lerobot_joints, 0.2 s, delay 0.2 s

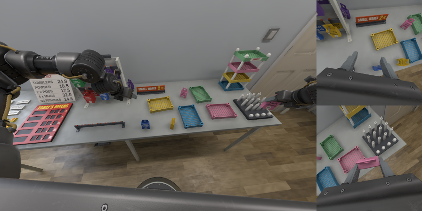R joints 106 78 -106 97 -60 -15 -60, 560 -603 270, 56 -15 -82, -26 -97 -1, 53. L joints 102 38 -101 124 -69 -27 -23, 560 199 269, 55 -15 -82, -26 -96 0, 66. Torso joints 779. Base. Camera 128 5 692, 65 4 -76, 6 -100 0
{"right_j1.pos": 106.4, "right_j2.pos": 78.2, "right_j3.pos": -105.9, "right_j4.pos": 96.7, "right_j5.pos": -59.6, "right_j6.pos": -15.2, "right_j7.pos": -60.1, "right_grip.pos": 48, "left_j1.pos": 101.7, "left_j2.pos": 38.5, "left_j3.pos": -100.6, "left_j4.pos": 123.6, "left_j5.pos": -69.3, "left_j6.pos": -26.9, "left_j7.pos": -23.2, "left_grip.pos": 60, "t1.pos": 779.0, "forward.pos": 0.0, "left.pos": 0.0, "turn_left.pos": 0.0}

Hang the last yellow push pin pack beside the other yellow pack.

{"right_j1.pos": 106.4, "right_j2.pos": 78.2, "right_j3.pos": -105.8, "right_j4.pos": 96.7, "right_j5.pos": -59.6, "right_j6.pos": -15.3, "right_j7.pos": -60.0, "right_grip.pos": 47, "left_j1.pos": 97.3, "left_j2.pos": 39.3, "left_j3.pos": -98.9, "left_j4.pos": 123.4, "left_j5.pos": -62.4, "left_j6.pos": -29.4, "left_j7.pos": -36.2, "left_grip.pos": 63, "t1.pos": 779.0, "forward.pos": -0.1, "left.pos": 0.0, "turn_left.pos": 0.0}
